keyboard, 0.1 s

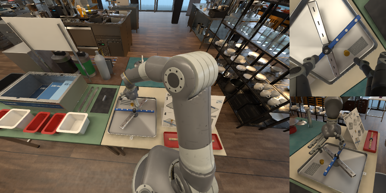R -104 653 468, -4 100 5, -61 -7 79, 108, tips 0 -71 176, 30 123 159, 0 61 178, -30 125 157. Base. Camera 789, 0 78 63, 100 0 0

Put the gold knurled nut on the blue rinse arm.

> a4 w10 q10 x17 thumb 0 3 0 middle 0 -3 0
